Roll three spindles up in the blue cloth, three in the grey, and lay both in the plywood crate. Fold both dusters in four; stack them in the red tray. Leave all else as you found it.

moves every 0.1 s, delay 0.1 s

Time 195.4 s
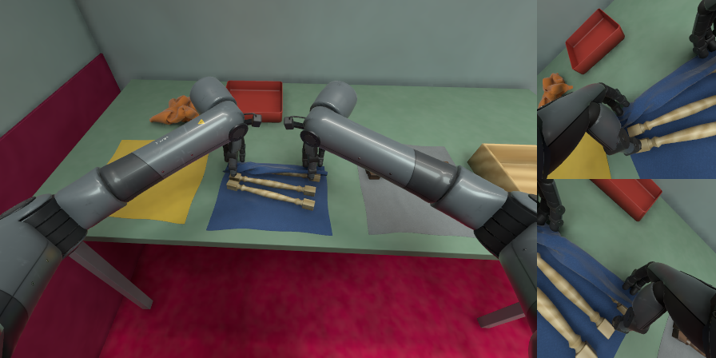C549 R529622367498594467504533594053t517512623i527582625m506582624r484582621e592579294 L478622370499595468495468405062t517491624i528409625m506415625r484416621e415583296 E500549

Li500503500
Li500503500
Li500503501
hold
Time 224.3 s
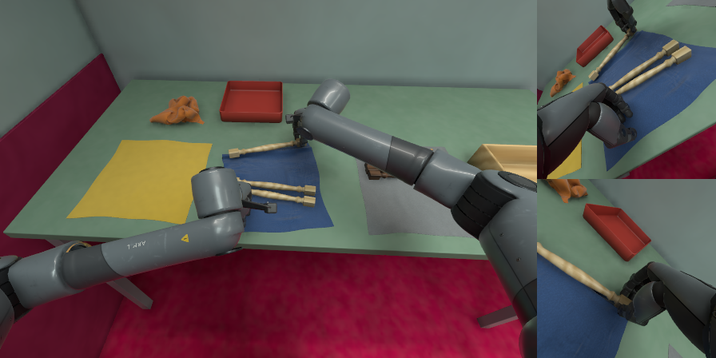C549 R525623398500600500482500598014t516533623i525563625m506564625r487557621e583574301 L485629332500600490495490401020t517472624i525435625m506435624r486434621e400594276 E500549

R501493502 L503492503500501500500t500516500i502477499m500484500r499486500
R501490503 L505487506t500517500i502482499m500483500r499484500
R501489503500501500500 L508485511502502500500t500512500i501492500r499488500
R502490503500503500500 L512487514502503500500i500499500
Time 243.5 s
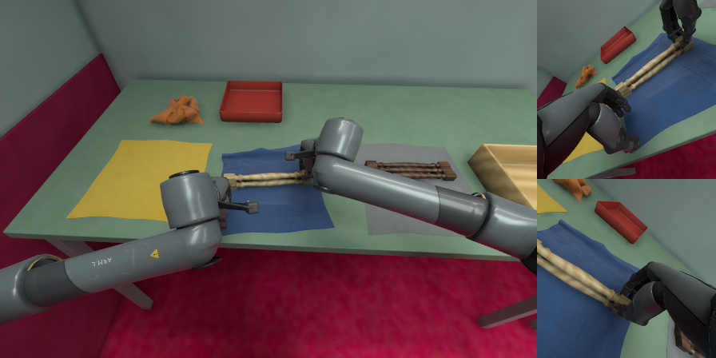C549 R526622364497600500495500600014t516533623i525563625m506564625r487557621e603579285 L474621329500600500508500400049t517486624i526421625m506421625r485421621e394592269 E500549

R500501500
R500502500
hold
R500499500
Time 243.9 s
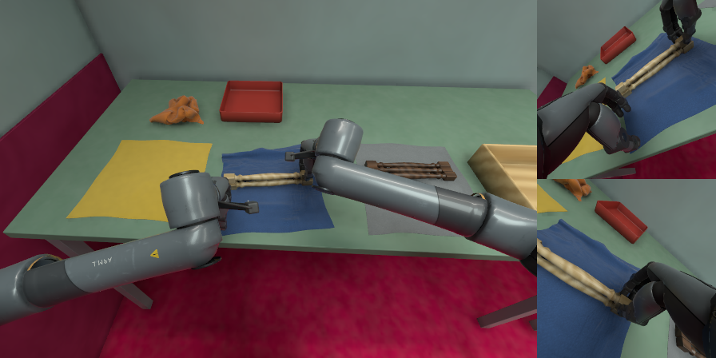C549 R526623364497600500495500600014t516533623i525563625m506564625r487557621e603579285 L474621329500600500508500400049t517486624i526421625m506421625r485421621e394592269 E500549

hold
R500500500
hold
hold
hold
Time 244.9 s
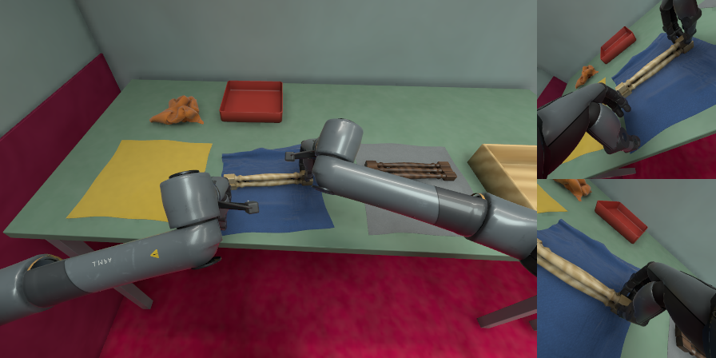C549 R526623364497600500495500600018t516531623i525565625m506565625r486557621e603579285 L474621329500600500508500400049t517486624i526421625m506421625r485421621e394592269 E500549

Rt500498500i500502500m500503500r500503500
Rt500492500i501506500m500507500r499509500
Ri500505500m500505500r499510500
Rt501495500m500502500r499509500
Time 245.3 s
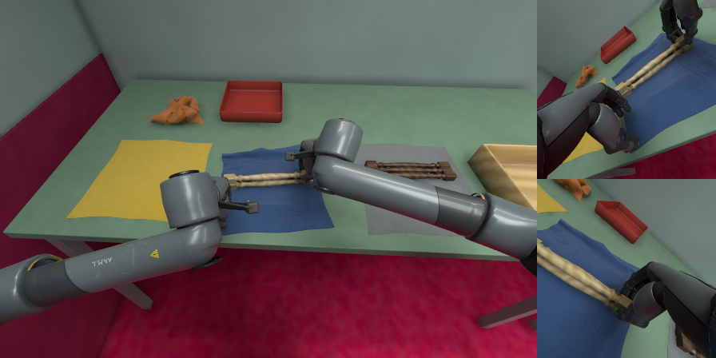C549 R526623364497600500495500600027t516526623i526569625m506570625r486564621e603579285 L474621329500600500508500400049t517486624i526421625m506421625r485421621e394592269 E500549

hold
hold
hold
hold
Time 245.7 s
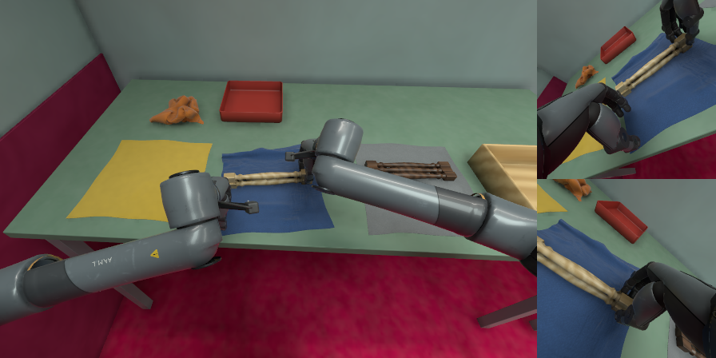C549 R526623364497600500495500600032t517523623i526571625m506571625r485571621e603579285 L474621329500600500508500400049t517486624i526421625m506421625r485421621e394592269 E500549

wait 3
R500497500 Lt500496500i500504500m500504500r500504500
R500494499 Lt500494500i500505500m500505500r500505500
R500489497 Li500505500m500505500r500505500
R501487493 Lt500496500i500505500m500505500r500504500
R502487487501499499500 Lt500499500i500501500m500501500r500503500
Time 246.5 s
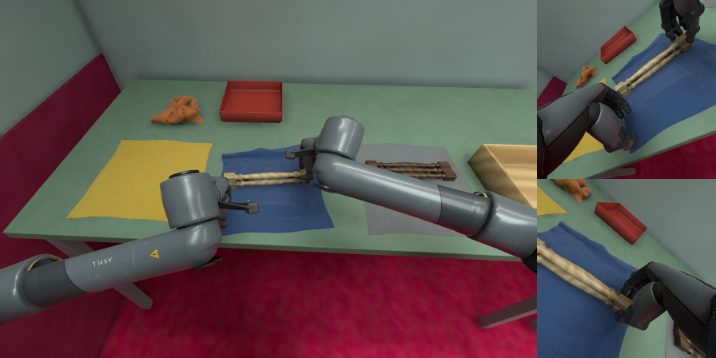C549 R526620363497600500495500600032t517523623i526571625m506571625r485571621e603578285 L474621329500600500508500400039t517481624i526426625m506425625r485426621e394592269 E500549

R502490481 L500501500t500495499i500502499m500502499
R503494477500499498500 Lt500499500i500501500m500501500
R503498475 L500502499t500499500m500501500
R503502474500499499500 L501502499t500496499i500503500m500502500
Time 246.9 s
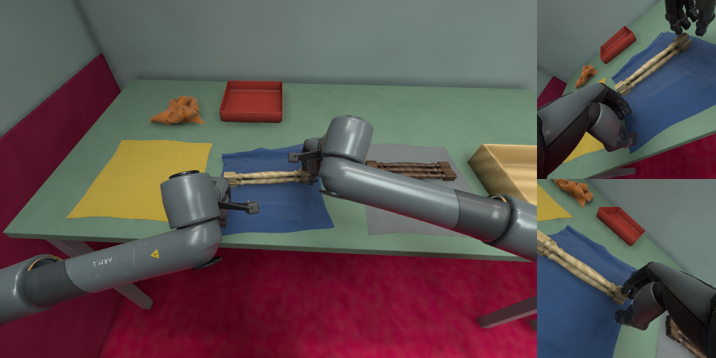C549 R527616355498600501494499600032t517523623i526571625m506571625r485571621e607576282 L474621329500600500508500400033t517478623i526428624m506428624r485429621e394592269 E500549

R503505474 L501502499t500499500i500499500m500501500
R504507474 L501502500i500500501
R504509474e509498487 L501503500i500499500
R503511476 L502504499
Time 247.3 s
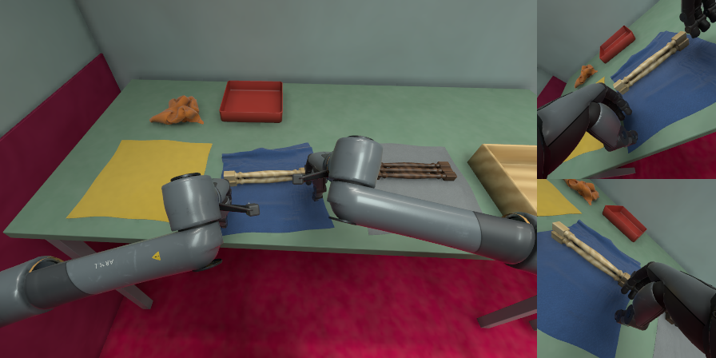C549 R529618344499600501493499600032t517523623i526571625m506571625r485571621e611577276 L474622329500600500508500400031t517477623i526429625m506429624r485429621e394593268 E500549

R503512478 L501506499
R502514482 L501507500
R501514487 L500508500
R500512493 L500507500
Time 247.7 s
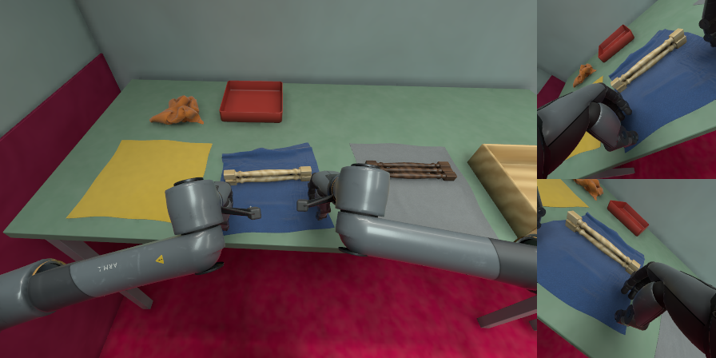C549 R530623335499600501493499600032t517523623i526571625m506571625r485571621e615578270 L475624329500600500508500400032t517477623i526429624m506429624r485429621e394593268 E500549

R500508497 L500505500
hold
R500501499
hold
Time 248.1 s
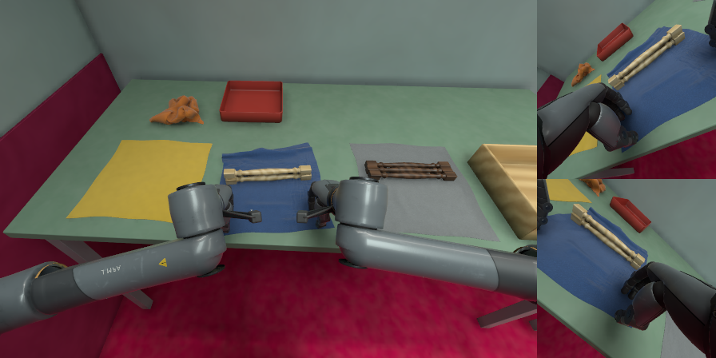C549 R530627333499600501493499600032t517523623i526571625m506571625r485571621e615579268 L475627329500600500508500400032t517477623i526429624m506429624r485429621e394594267 E500549

hold
hold
hold
hold
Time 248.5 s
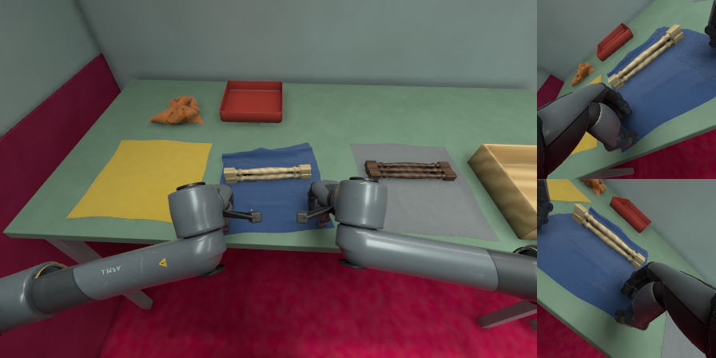C549 R530627332499600501493499600032t517523623i526571625m506571625r485571621e615579268 L475627329500600500508500400032t517477623i526429624m506429624r485429621e394594267 E500549

hold
hold
hold
hold
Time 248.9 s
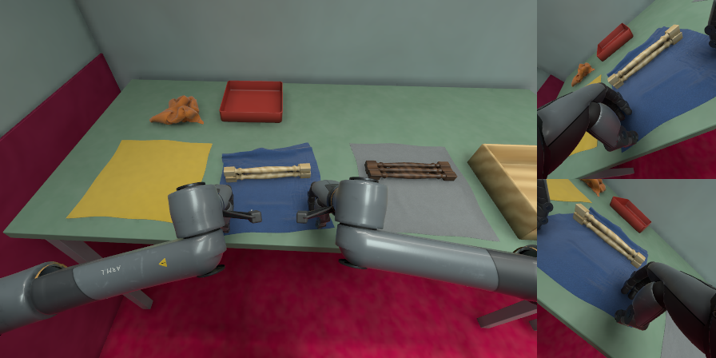C549 R530627332499600501493499600032t517523623i526571625m506571625r485571621e615579268 L475627329500600500508500400032t517477623i526429624m506429624r485429621e394594267 E500549

hold
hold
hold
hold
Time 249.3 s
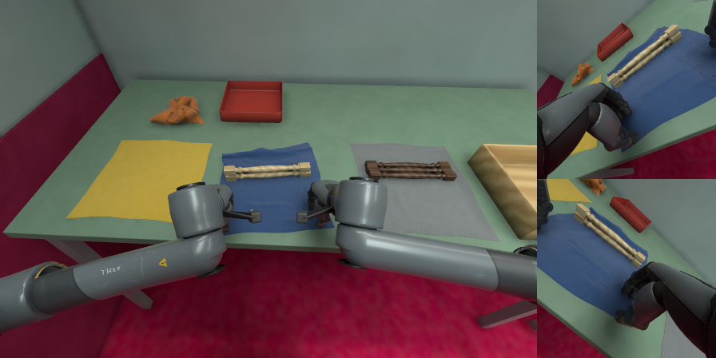C549 R530627332499600501493499600032t517523623i526571625m506571625r485571621e615579268 L475627329500600500508500400032t517477623i526429624m506429624r485429621e394594267 E500549

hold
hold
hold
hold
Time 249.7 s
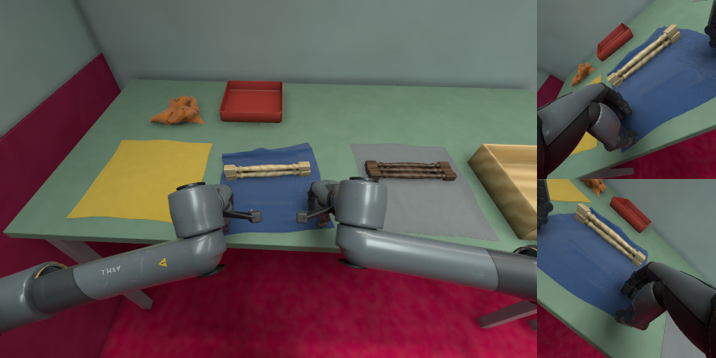C549 R530627332499600501493499600032t517523623i526571625m506571625r485571621e615579268 L475627329500600500508500400032t517477623i526429624m506429624r485429621e394594267 E500549

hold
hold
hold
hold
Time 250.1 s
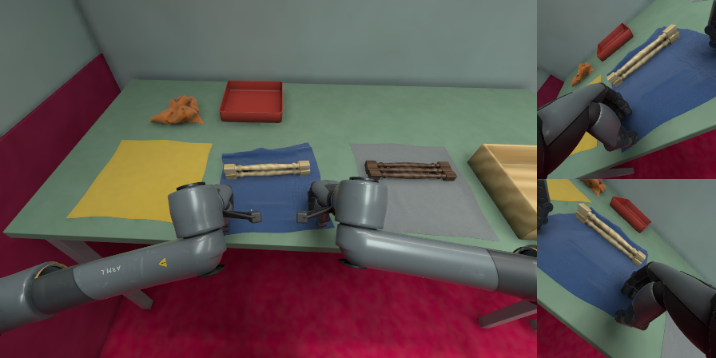C549 R530627332499600501493499600032t517523623i526571625m506571625r485571621e615579268 L475627329500600500508500400032t517477623i526429624m506429624r485429621e394594267 E500549

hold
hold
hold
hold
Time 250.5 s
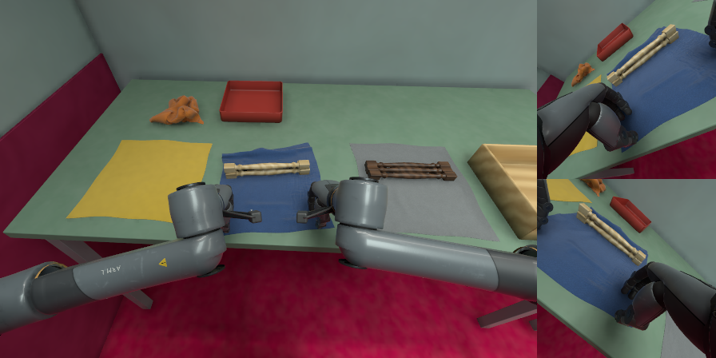C549 R530627332499600501493499600032t517523623i526571625m506571625r485571621e615579268 L475627329500600500508500400032t517477623i526429624m506429624r485429621e394594267 E500549

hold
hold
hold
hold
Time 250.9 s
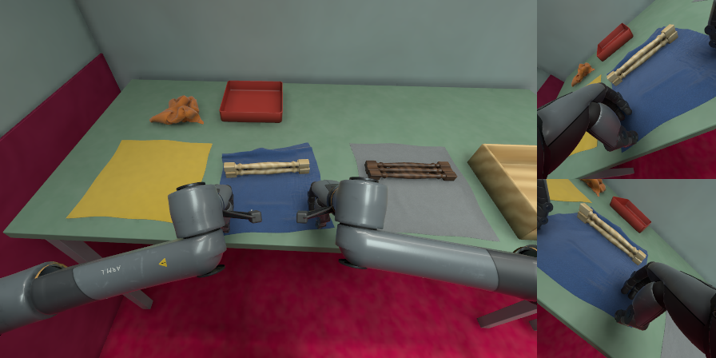C549 R530627332499600501493499600032t517523623i526571625m506571625r485571621e615579268 L475627329500600500508500400032t517477623i526429624m506429624r485429621e394594267 E500549

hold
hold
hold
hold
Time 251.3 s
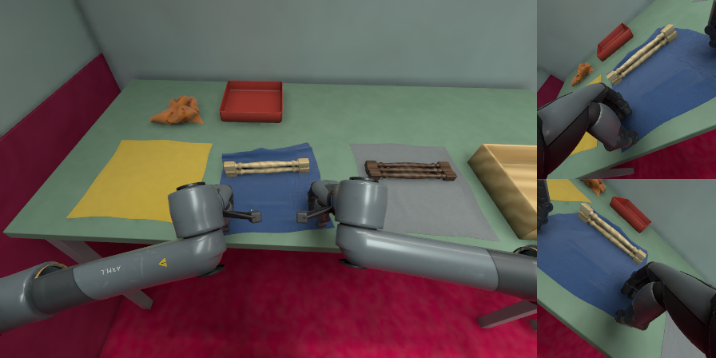C549 R530627332499600501493499600032t517523623i526571625m506571625r485571621e615579268 L475627329500600500508500400032t517477623i526429624m506429624r485429621e394594267 E500549

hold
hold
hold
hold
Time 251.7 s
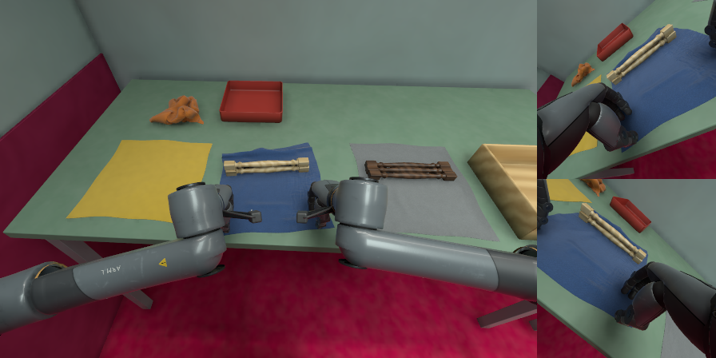C549 R530627332499600501493499600032t517523623i526571625m506571625r485571621e615579268 L475627329500600500508500400032t517477623i526429624m506429624r485429621e394594267 E500549

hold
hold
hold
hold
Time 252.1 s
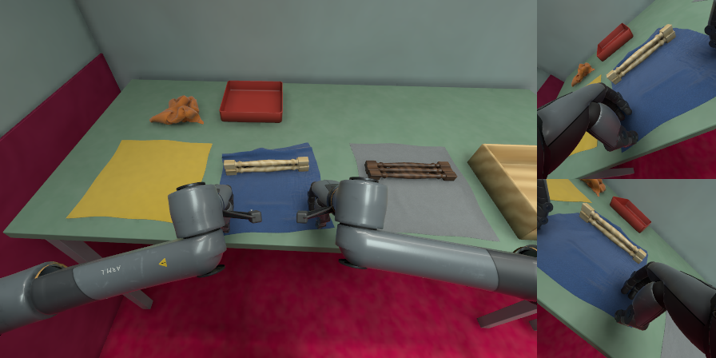C549 R530627332499600501493499600032t517523623i526571625m506571625r485571621e615579268 L475627329500600500508500400032t517477623i526429624m506429624r485429621e394594267 E500549

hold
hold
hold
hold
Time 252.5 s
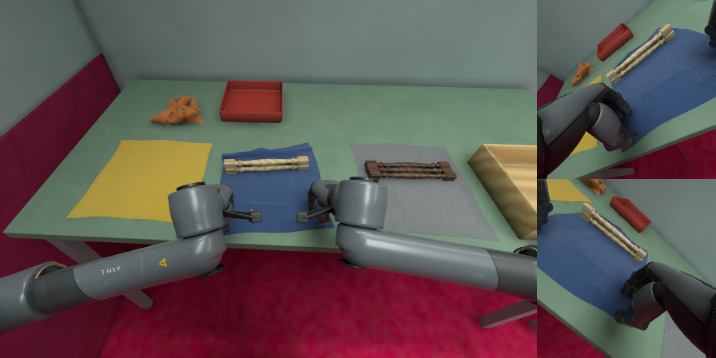C549 R530627332499600501493499600032t517523623i526571625m506571625r485571621e615579268 L475627329500600500508500400032t517477623i526429624m506429624r485429621e394594267 E500549

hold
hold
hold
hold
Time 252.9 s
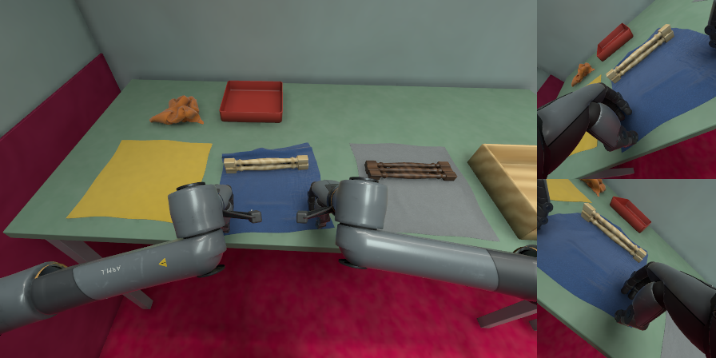C549 R530627332499600501493499600032t517523623i526571625m506571625r485571621e615579268 L475627329500600500508500400032t517477623i526429624m506429624r485429621e394594267 E500549

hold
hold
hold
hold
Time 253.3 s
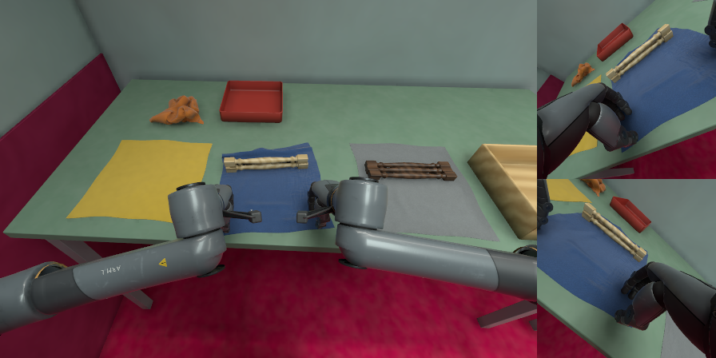C549 R530627332499600501493499600032t517523623i526571625m506571625r485571621e615579268 L475627329500600500508500400032t517477623i526429624m506429624r485429621e394594267 E500549

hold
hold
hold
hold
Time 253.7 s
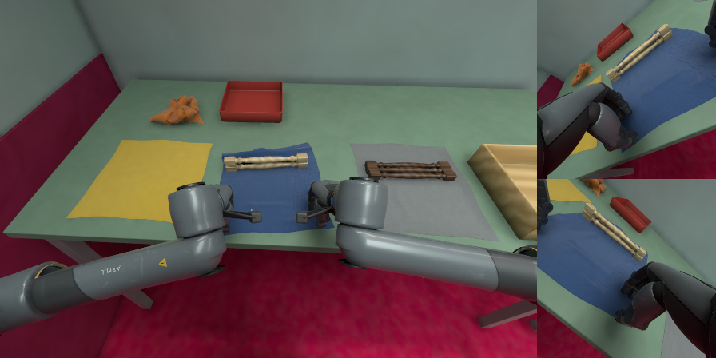C549 R530627332499600501493499600032t517523623i526571625m506571625r485571621e615579268 L475627329500600500508500400032t517477623i526429624m506429624r485429621e394594267 E500549

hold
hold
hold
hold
